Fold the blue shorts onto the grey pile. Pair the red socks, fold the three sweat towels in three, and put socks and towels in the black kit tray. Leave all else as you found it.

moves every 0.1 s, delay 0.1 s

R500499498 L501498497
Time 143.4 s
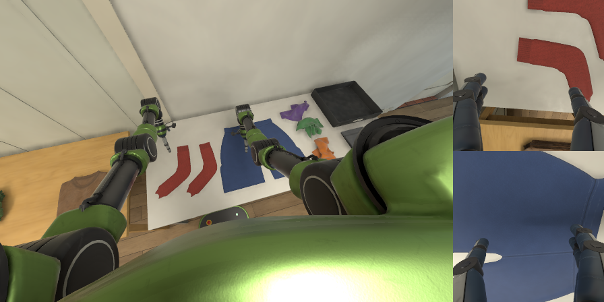C564 R532724377500600500474500596126t500425646i512574647m488574647e544637314 L414703367500600500527500404126t500575645i512426647m488426647e429615305

B500496500
B500487500
B500474501
R504500500 B500462501
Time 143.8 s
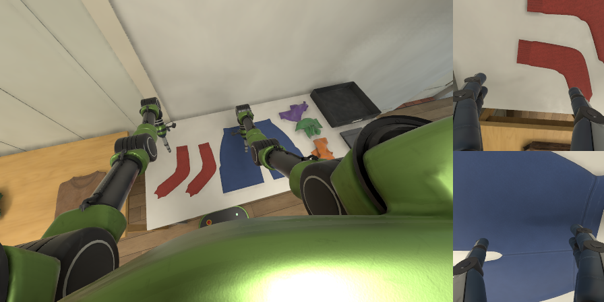C564 R533724377501600500474500596126t500425646i512574647m488574647e545637314 L415703367501600500527500404126t500575645i512426647m488426647e430615305

B501452501
B501446501
B501442501
B500443501
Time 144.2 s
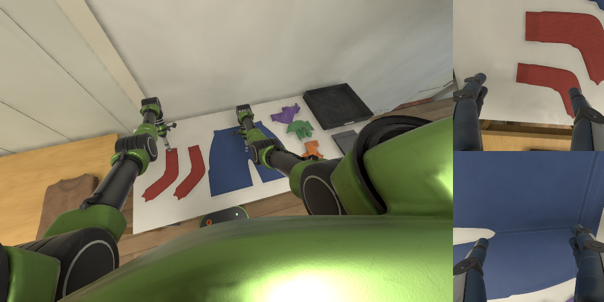C564 R532724377500600500474500596126t500425646i512574647m488574647e540637313 L414702367500600500526500404126t500575645i512426647m488426647e426615304

B500446501
B501453501
B501461501
B500472501
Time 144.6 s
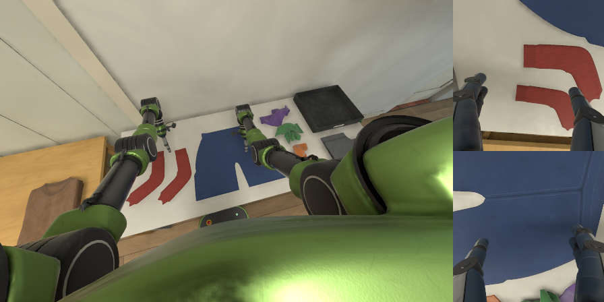C564 R531724376500600500474500596126t500425646i512574647m488574647e540637313 L413702366500600500527500404126t500575645i512426647m488426647e426615304

B500485500
hold
L496499496
hold
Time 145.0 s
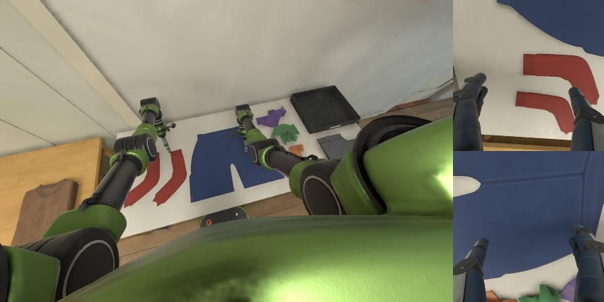C564 R530724376500600500474500596126t500425646i512574647m488574647e542637313 L413702366500600500527500404126t500575645i512426647m488426647e427615304

hold
hold
hold
hold
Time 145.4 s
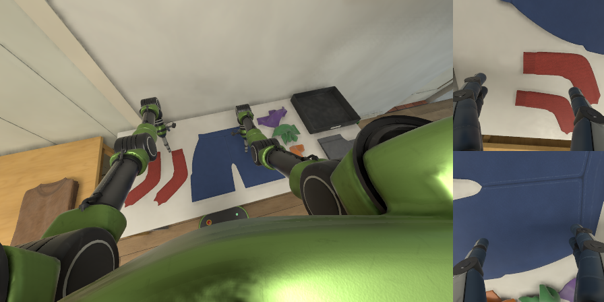C564 R532724377500600500474500596126t500425646i512574647m488574647e544637314 L414703367500600500527500404126t500575645i512426647m488426647e430615305

hold
hold
hold
R499499498500503500500t500508500i500492500m500492500 L500500496500496500500t500491500i500509500m500509500
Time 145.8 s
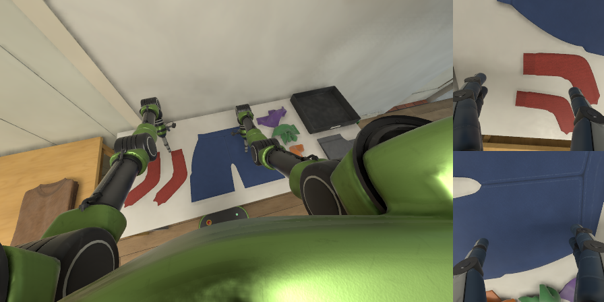C564 R532724377500600500474500596126t500425646i512574647m488574647e543637314 L414703367500600500527500404126t500575645i512426647m488426647e429615305

R500499499500506500500t500512500i500488500m500488500 L502502496500492500500t500488500i500512500m500512500
R499498499500510500500t500511500i500489500m500489500 L503504495500486500500t500489500i500511500m500511500
R498498499500513500500t500510499i500490499m500490499 L504506493500482500500t500489500i500511500m500511500
R496497499500515500500t500511500i500489500m500489500 L504507491500480500500t500489500i500511500m500511500
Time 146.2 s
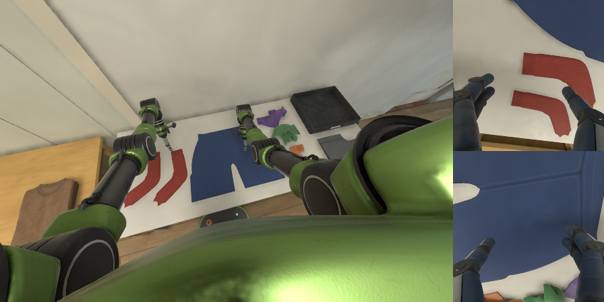C564 R531724377500600500481500598107t500437646i512561647m488561647e544637314 L414704366500600500537500407107t500563646i512438647m488438647e428615305

R495497499500516500500t500511500i500489500m500489500 L504507490500480500500t500489500i500511500m500511500
R494496500500516500500t500512500i500488500m500488500 L505506490500480500500t500489500i500511500m500511500
R493496500500516500500t500511500i500489500m500489500 L506505489501479500500t500489500i500511500m500511500
R493496500500517500500t500511500i500489500m500489500 L507505488501479500500t500489500i500511500m500511500
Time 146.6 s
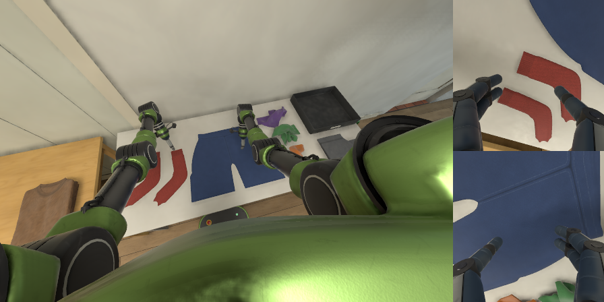C564 R530723377501600500501500600079t500451646i512547647m488547647e544637315 L416707364500600499559500419080t500549646i512452647m488452647e428621300

R492495500500518500500t500503500i500498500m500498500 L507505487500479500500t500498500i500502500m500502500
R491494500501518500500t500511499i500492499m500492499 L507505487500480500500t500490498i500508499m500508499
R489494501501518501500t500502500i500499500m500499500 L507504487500480500500t500498500i500501500m500501500
R488494501500519501500t500510498i500492499m500492499 L508504486501479500500t500489498i500509499m500509499
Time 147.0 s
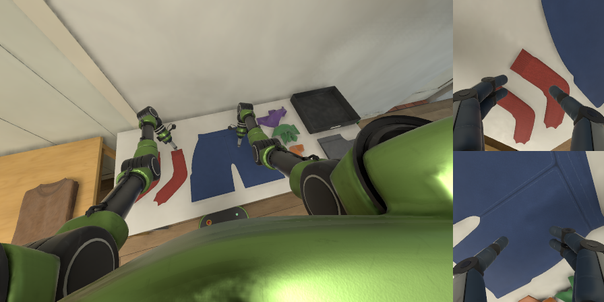C564 R526722378501600500522500598061t500461645i512539646m488539646e545637314 L418709360499600500577500437062t500539645i512461647m488461647e429630292

R487494502500520501500t500499500i500499500m500499500 L508502484501479499500t500501500i500501500m500501500
R487493502500521500500t500498500 L509502483500480499500
R487493501500521500500 L509501483500481499500t500504501
R486492502500521500500 L510500483500483500500
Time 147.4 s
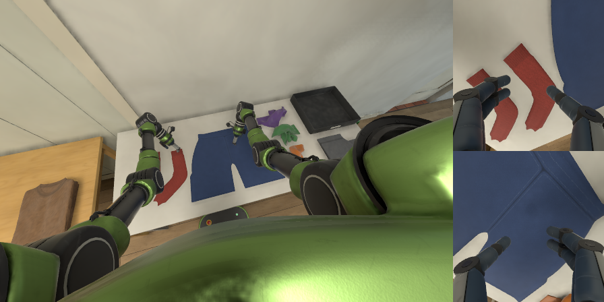C564 R522720379500600500545500589057t500462645i512537646m488537646e545638313 L421710355500600500591500458058t500538645i512463646m488463646e431638282

R486493502500520501500i500501500m500501500 L510500482500483500500
R485492502501520501500 L511499481500484500500
R484492502501520500500 L511498480500484500500
R482490503500521500500 L512496478500485500500
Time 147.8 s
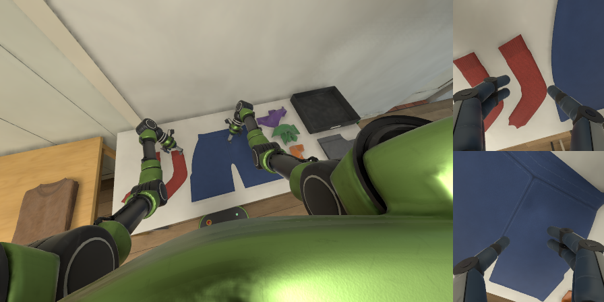C564 R517718380500600500566500575059t500461645i512537646m488537646e545639311 L425710349500600500597500477060t500539646i512463646m488463646e434644272

R480489504500521500500 L512496477500485500500
R479489504500521501500 L513495476500485500500
R478488504501520501500 L513494475501486500500
R477487504500520500500 L514493474500486500500
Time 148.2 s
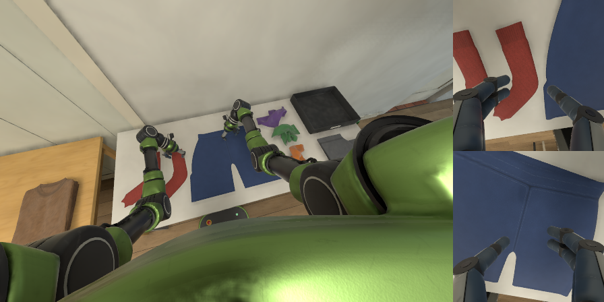C564 R510714382500600499583500556059t500461645i512538646m488538646e543641309 L429708342500600500600500496060t500539646i512463646m488463646e438650261

R475486505500521500500 L515492472500486500500
R474485506500521500500 L515491471500487500500
R474485506501521501500 L516491470500487500500
R472484506501520501500 L516490470500488500500
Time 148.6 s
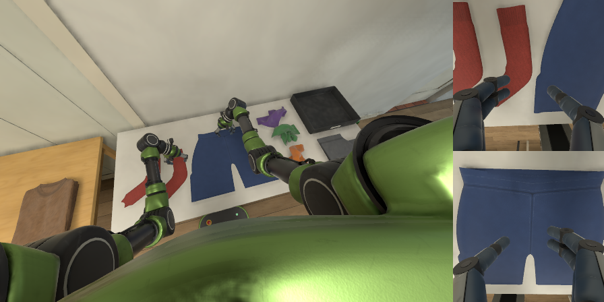C564 R501710384501600499594500533059t500461645i512538646m488538646e541641308 L434706332500600500599500512060t500539646i512463646m488463646e442653249

R472484506501520500500 L517490469500488500500
R471483507501520500500 L517488468500489500500
R470483507500521500500 L517488466500489499500
R469483508500521500500 L518487465500489499500
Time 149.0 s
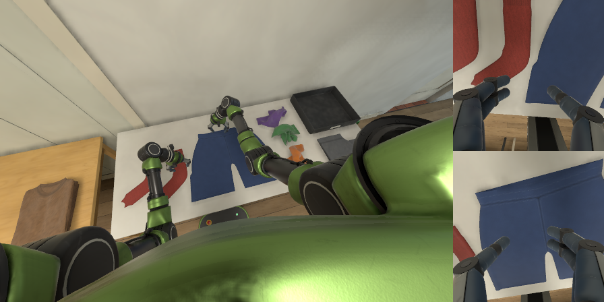C564 R491704386500600500600500509059t500461645i512538646m488538646e538641307 L440702322500600500596500527060t500539646i512463646m488463646e447655236

R468482508501521500500 L519486465500490500500
R468482507501521500500 L519485465500491500500
R467481507501520501500 L519485464500491500500
R467481508501520501500 L519484463500491500500
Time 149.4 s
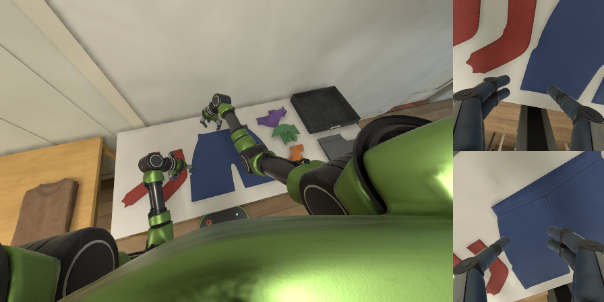C564 R479698390501600500599499483059t500461645i512538646m488538646e533639308 L446697310500600500592500538060t500539646i512463646m488463646e451655221

R467481508500520500500 L519484462500492500500
R468482508500519500500 L518484465500493500500
R471483507501517500500 L517486469500495500500
R478487505501513500500 L513488475500496499500
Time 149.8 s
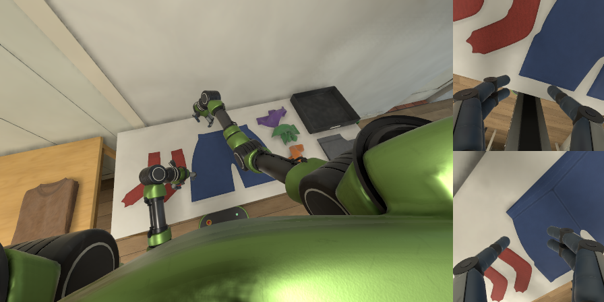C564 R468692393500600499592499460059t500461645i512538646m488538646e527636310 L453692297500600500588500547060t500539646i512463646m488463646e453652207

R484490503501510500500 L510491482500497499500
R491494502 L506495489
hold
R500499499
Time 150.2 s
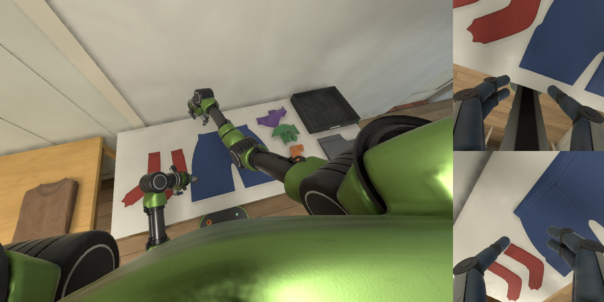C564 R462689394500600500587500450059t500461645i512538646m488538646e523633312 L456689292500600500587499550060t500539646i512463646m488463646e453650199

hold
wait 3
R502499498 L501499498
hold
L502499498
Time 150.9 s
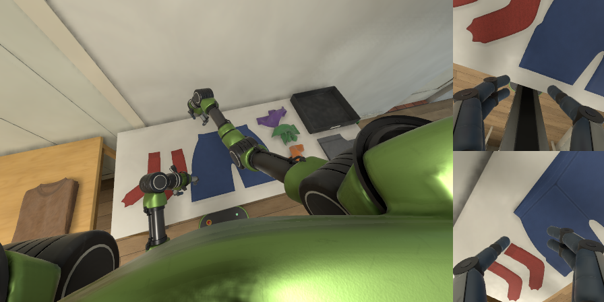C564 R462689394500600500587500450059t500461645i512538646m488538646e523633312 L456689291501600500587499550060t500539646i512463646m488463646e453650198

hold
R501499499
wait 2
R501500499 L500501499
R501505499e500505501 L500506499e499507502
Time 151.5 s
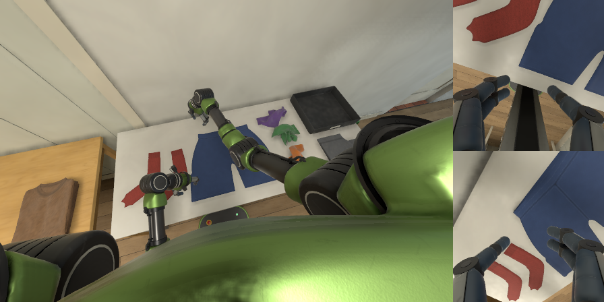C564 R462689394500600500587500450059t500461645i512538646m488538646e523634311 L456689291501600500587499550060t500539646i512463646m488463646e453649198

R501512499e500513501 L501513499e499514502
R501520499e500521501 L501520499e499522502
R501526499e500524501 L501526500e499525501
R501531499e500525501 L500531500e499526501
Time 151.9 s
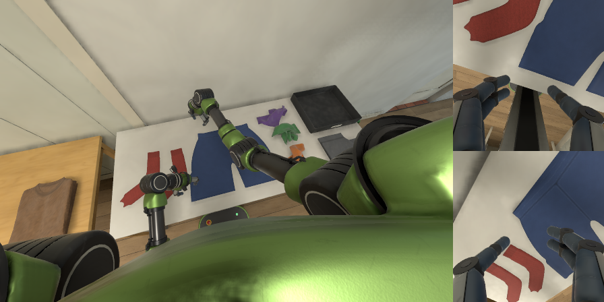C564 R462689394500600500587500450059t500461645i512538646m488538646e523634311 L456689291501600500587499550060t500539646i512463646m488463646e453649198

R501529499e500525501 L500530499e499526501
R500526499e500525501 L501527498e499526501
R500525499e500525501 L501526498e499526501
R500526499e500525501 L501526499e499526501
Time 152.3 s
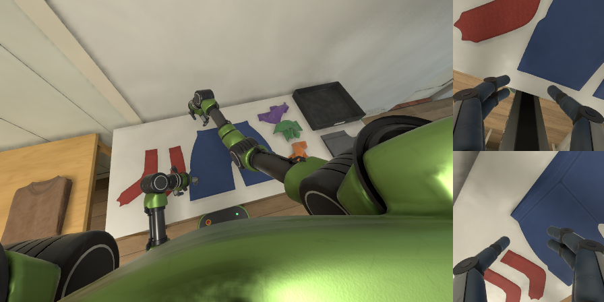C564 R463690394500600500587500450059t500461645i512538646m488538646e523634311 L456691291501600500587499550060t500539646i512463646m488463646e453649198

R501526499e500525501 L501526499e499526502
R501524499e500525501 L501525499e499526502
R501523499e500525501 L501524499e499526502
R501523499e500525501 L500524499e499526502
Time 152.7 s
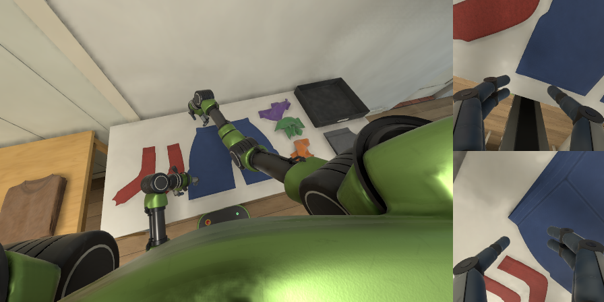C564 R462691394500600500587500450059t500461645i512538646m488538646e523634311 L456691291501600500587499550060t500539646i512463646m488463646e453649198

R501524499e500525501 L500524499e500526502
R501525499e500525501 L500525499e499526502
R501523499e500525501 L501523499e499526502
R500518499e500524501 L501518499e499526503
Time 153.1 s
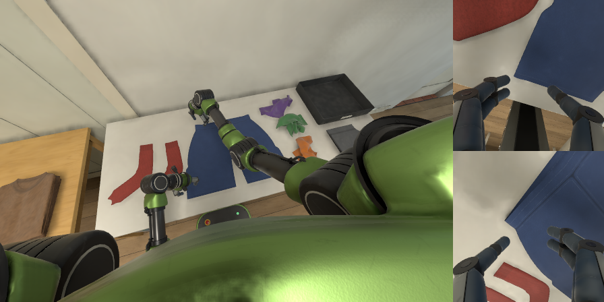C564 R462690394500600500587500450059t500461645i512538646m488538646e523634311 L456690291501600500587499550060t500539646i512463646m488463646e453649198

R500510499 L501510499e499518503
hold
hold
R501499499
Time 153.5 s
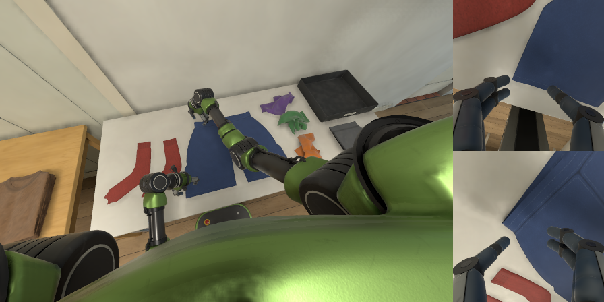C564 R462689394500600500587500450059t500461645i512538646m488538646e523634311 L456688291501600500587499550060t500539646i512463646m488463646e453650198

hold
hold
R500504500 L501505501500499501500
R500509501500499500500 L502510502
R499516502500498500500 L503516503500498500500
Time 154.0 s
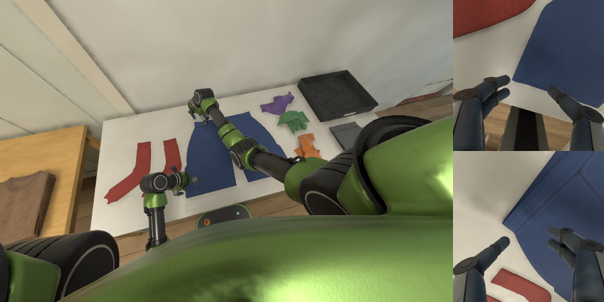C564 R462689394500600500587500450059t500461645i512538646m488538646e523633312 L456690291500600500586500550060t500539646i512463646m488463646e453650198

R498520503500497501500 L503520503500497500500
R498523503500496501500 L503523504500496500500
R498523503500496501500 L504524504500496500500
R498523503500496500500 L504524505500496500500
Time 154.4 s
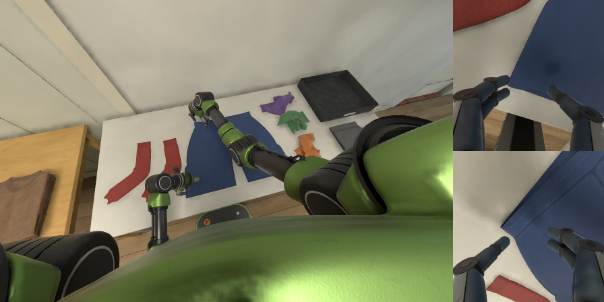C564 R461697395500600500589500453059t500461645i512538646m488538646e522632313 L457697293500600500584500554060t500539646i512463646m488463646e452650198

R498522503500497500500 L503523505500496500500
R498518503500497500500 L503519503
R499513501 L502513502
R500506500
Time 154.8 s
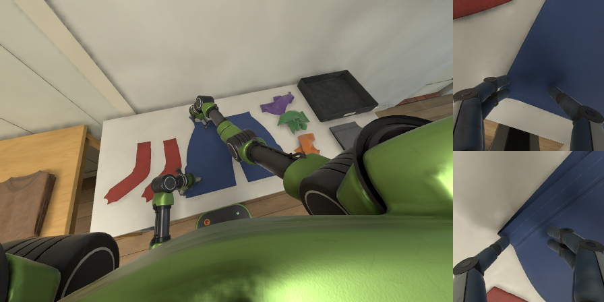C564 R461704397500600499590500457059t500461645i512538646m488538646e520628317 L458704294500600499582500557060t500539646i512463646m488463646e451650199

L501502500501499501500
hold
hold
L501500499500500500500
